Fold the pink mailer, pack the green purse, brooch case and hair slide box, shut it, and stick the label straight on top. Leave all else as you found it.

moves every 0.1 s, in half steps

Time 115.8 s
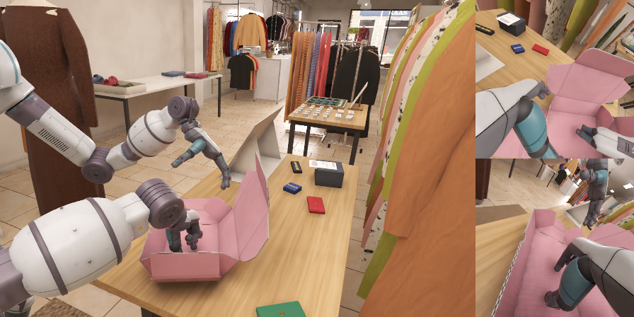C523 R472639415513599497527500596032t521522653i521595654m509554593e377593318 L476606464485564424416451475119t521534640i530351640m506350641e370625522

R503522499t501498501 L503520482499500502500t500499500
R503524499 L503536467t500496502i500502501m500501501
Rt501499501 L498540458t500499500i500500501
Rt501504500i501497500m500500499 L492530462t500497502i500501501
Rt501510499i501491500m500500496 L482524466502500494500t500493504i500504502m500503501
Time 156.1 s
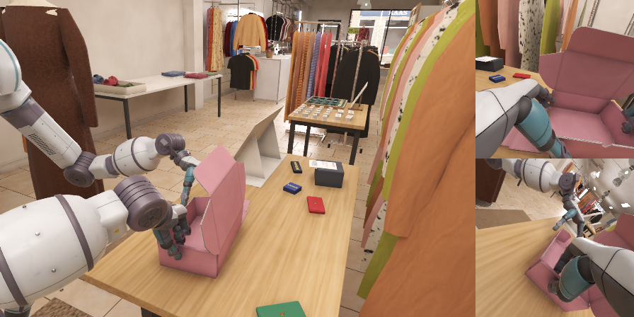C523 R469629406521598504516493598000t523544652i525574654m509555579e371583304 L478627463509573432401509496110t521508654i530377655m506377654e346635532

R501500498503500499500 Lt500504499i497495499m501496501
R501498498507500499500 Li497494498m501495500
R501498498510498498500 L501502498i496494498m502496500
R499498497510498498500 Li497495498
R499496497510498498500 Li497494498m502499500
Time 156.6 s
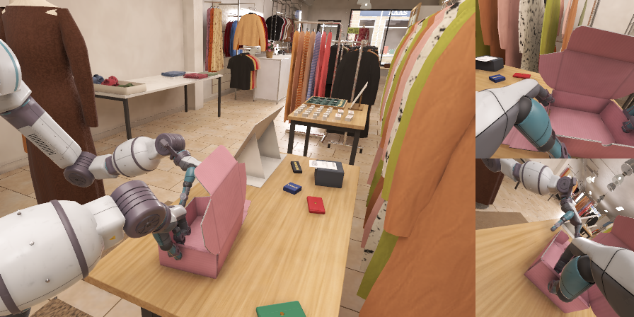C523 R469628405523597509516487598000t523544652i525574654m509555579e369584303 L478627462509573432400509496119t521512652i530374655m506371655e346635532

R501496498510500498500 L500502500
R501496498510500498500
R499498497510500498500 Lm502502500
hold
Lm502503501
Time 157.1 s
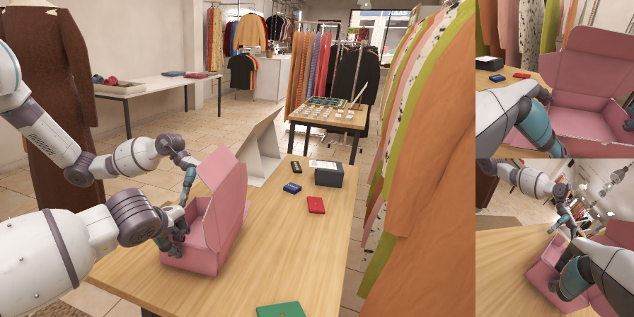C523 R469627405525596516516480597000t522546652i525574654m509555579e366586302 L478627462509573432400509496119t521512652i529371654m506369654e346635532

Lm502504501
Li498498499
Lm502505501
hold
Li498498499m502505500
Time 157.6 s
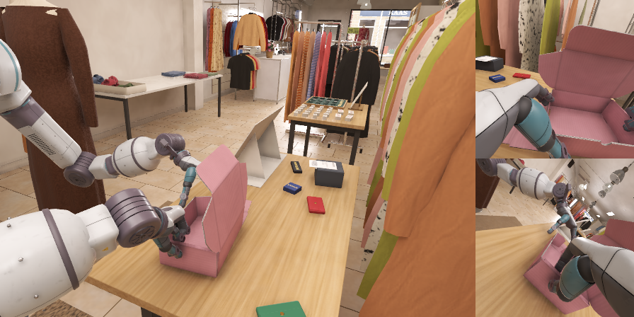C523 R469628405525596516516480597000t522546652i525574654m509555579e366586302 L478627462509573432401509496119t521512652i530372654m506370655e346635532

R499502502499498502500 Lm502505500
R501506503495498502500 Li498498499m502506500
R501512503490498502500 Li498499499
R503514503488500503500 Li498500500
R502514505488500503500 Li498502500
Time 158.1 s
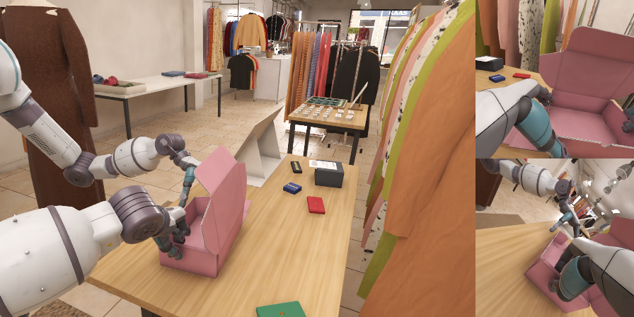C523 R469629405523597511516485598000t523546652i525573654m509555579e368585303 L478627462509573432401509496119t521512652i530373654m506372654e346635532

R500518504487500505500 Li497504501
R501522503488498503500 Li498504501m501504501
R501522503492498503500 Li498505502
Li498505501m501501501
Li499504501
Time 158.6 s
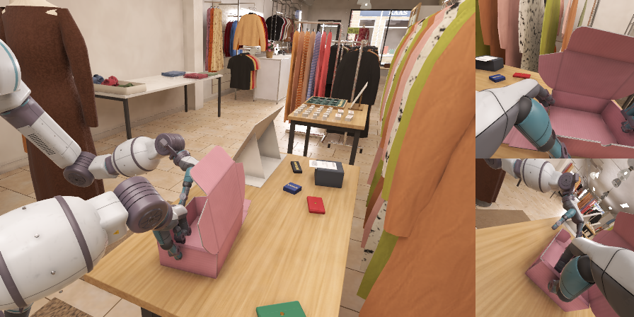C523 R469629405521598504516492598000t523545652i525572653m509555579e371583305 L478627462509573432400509496114t521512652i528379656m507375655e346635532

Rt503530487i505471487
Lm500499500
Li501499500m499499500
Li501497499
Li501494499m499499500
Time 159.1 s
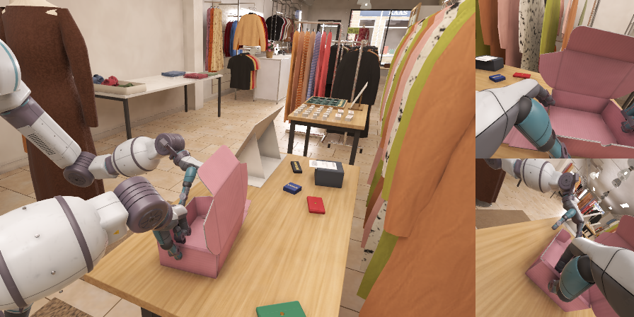C523 R469629405521598504516492598000t522545652i524572653m509555579e371584305 L478627462509573432400509496115t521512652i529380656m507374655e346635532

Li501493498m499499499
R500520500 L503490497t500495501i501500499m500502499
R500518500 L504462495t500491501i500505500m500506500
R500514500 L506444485503506499500t500489501i500509500m500509500
R500510500 L511450470506514496500t500489500i500510500m500510500
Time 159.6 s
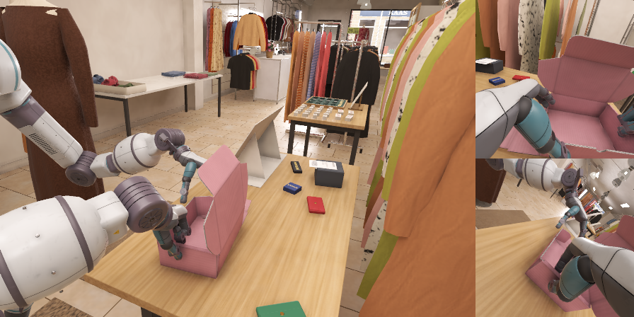C523 R469629405521598504516492598000t522545652i524572653m509555579e371583304 L478621461509573432400509497103t521503654i530381655m506378655e349634532

R500508500 L517468451509524493500t500490500i500510500m500511500
R500504500 L520484437513532490500t500491500i500510500m500511500
R500502500 L518494432511532489500t500490500i500510500m500511500
L513504434508528491500t500491500i500510500m500511500
L505512437507520494500t500491500i500510500m500511500
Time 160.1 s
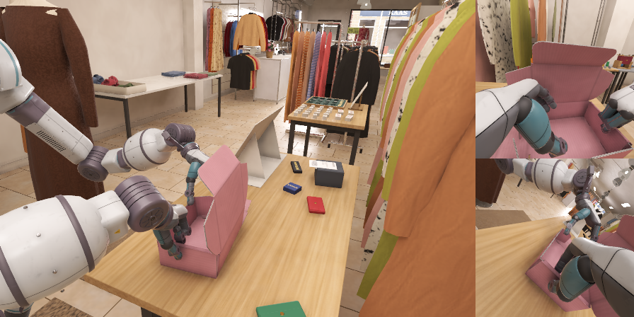C523 R469629405521598504516493598000t522545652i524572653m509555579e371583304 L481617447498579438404515522072t521488654i529397655m506395654e363627530

L499520441t500492500i500511500m500511500
L493528440501504498500t500491500i500511500m500511500
L491534444t500491500i500506500m500505500
L490534446t500492500i500504500m500505500
L491536450t500499499i500504499m500502499
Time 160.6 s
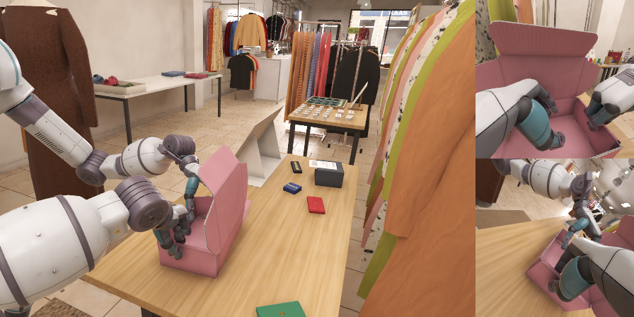C523 R469629405521598504516493598000t522545652i524572653m509555579e371583305 L480624432497580440405516527047t521476654i529410655m506408655e364629522

L489542454t501489498i500511498m500507499
L488546456t500498500i500501500m500502500
L491548466t500492499i500503500m500502500
L492546477t499503501i500494501m500499501
L496542490
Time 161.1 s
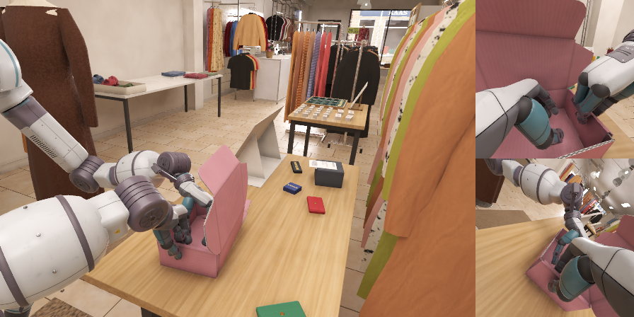C523 R469629405521598504516493598000t522545652i524572653m509555579e371583305 L478635422497580440405517527035t522469653i529415654m506412654e360633516

L499540497
L501532503
Lt500501500
L500514500
Lt496502500
hold
L501514498t495503500
R502500501 L501516498t494503500
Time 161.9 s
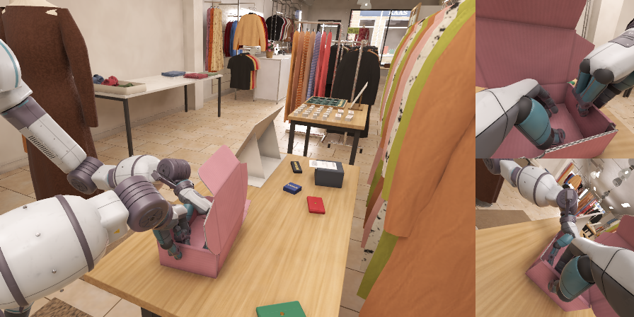C523 R469629405521598504516493598000t522545652i524572653m509555579e371583305 L478639423497580440405517527039t524471653i529411655m506412655e359634516

R502498501502500501500 L501518498m499500500
R501496498503500499500 L501520498t493503500
R501494498504500500500
R502490501504498500500t503531486 Lt492503500
R502488501504498500500
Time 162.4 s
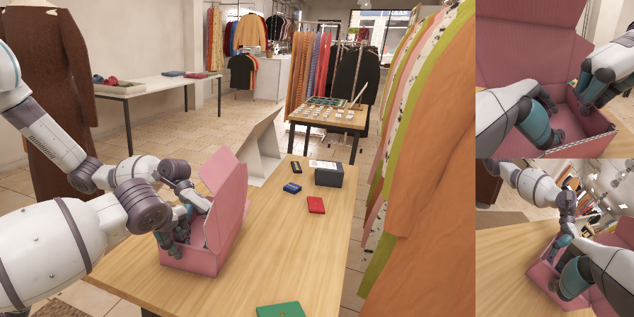C523 R469629405521598506516490598000t522546652i525570653m509555579e370584304 L478639422496579439405516527040t524472653i529411655m506412654e359634516

R502486501503500497500 Lt491503500
R502484501503500497500 Lm499499500
Lt490503500
hold
R501484503503500499500 Lt490504500
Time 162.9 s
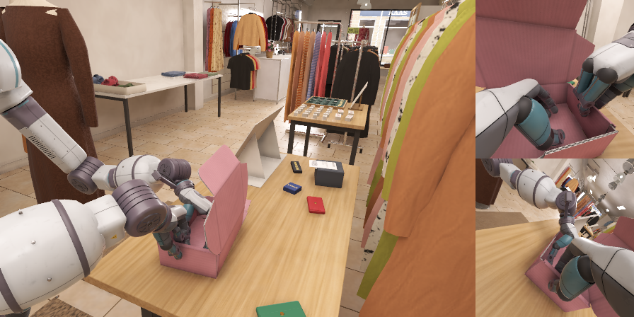C523 R469629405522597507516489598000t522546652i525570653m509555579e369584304 L478639422496579439405516527040t523472653i529411655m505412654e359634516

Rt503532486i505472487 Lt489504500
Lm500499501
R501490503t503527489i505476490 L500520500
R501502503t502523491i503479491 L500516500t488504500
R502514501t502521492i504482493
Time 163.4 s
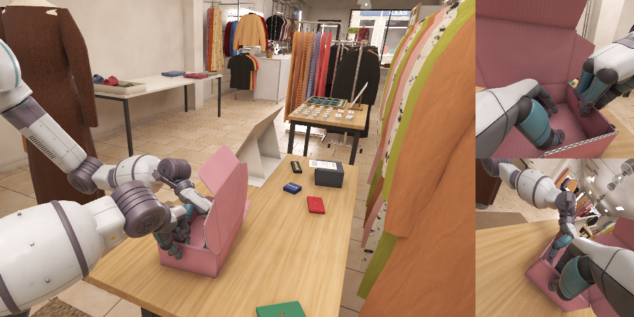C523 R469629405522597508516488598000t522546652i525570653m509555579e369585304 L478639422496579439405516527040t522472653i529411655m505411655e359634516

R502524501t502519493i503484494e499502502 L500512500t488504500
R500534500t501518494i502485494 L499512502
R500546500t501517494
R501552503t501515495i502485494 L503514503t490506500m500501500
R501546503t502514495
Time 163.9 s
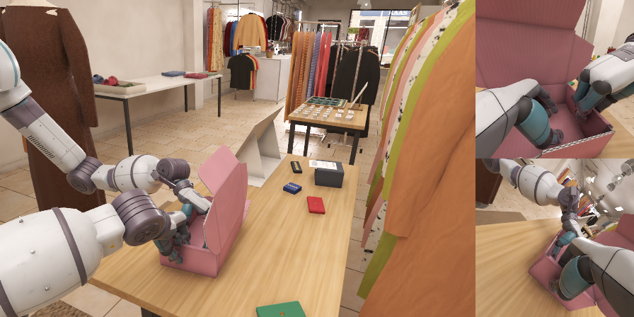C523 R469633405523597509516487598000t522547652i524571653m509556579e368586304 L477639422496579439405516527039t520471653i529411655m505411655e359634515

R501542503i502486495 Lt491507500
R502548501
R502556501m500500501 Lt491508500
R500562500 Lt492508500
R500564500
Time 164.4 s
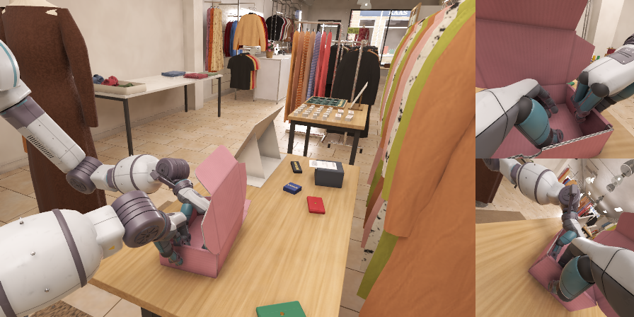C523 R469634406524597509516487598000t522545652i525569653m509557576e368587305 L477639422497579439405517527039t520470653i529411655m505412655e359634515

Lt493509500
hold
Lt493510500
hold
Rt501518494i502486495 L506512502t494511500
R500552500t503526490i504479491 L506490507
R500540500 L507464514
R500530500t503527490i504478491 L509444519495496502500t498506500
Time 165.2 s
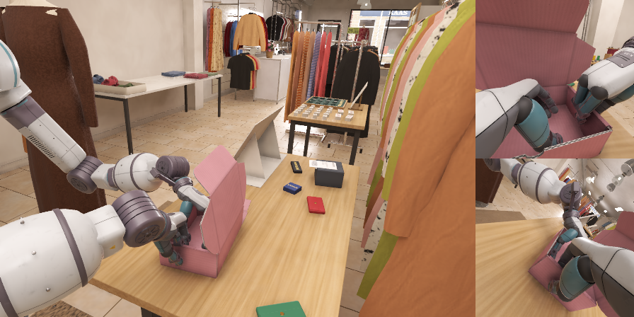C523 R469634406523597509516488598000t522545652i525569653m509557576e368587305 L477636423497580440405517527048t515479653i529411655m505412655e360633516

R500520500 L508438521487492505500t503498500
R500518500 L505442524475484513500t506493500
R500518500i504478490 L507444529462474518500t506492500
L505448530453468523500e462524486
L505450528451468523500e466520498
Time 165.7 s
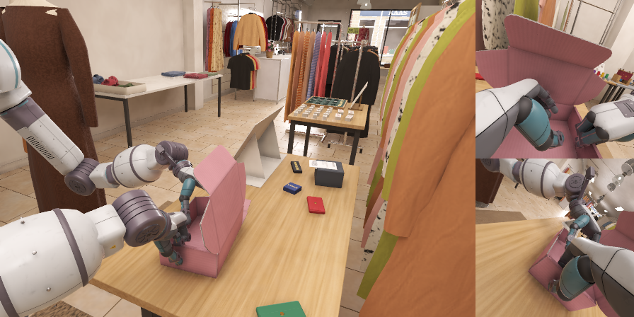C523 R469633406523597509516488598000t522545652i525569653m509557577e368586304 L478620429500562422401509507042t521474653i529411655m505412655e356636515

L513458521462476518500e482510497
L525468508476484511500e502498501
L535476495487492505500e527482514
L539484490e538478514
L541486491e538480499
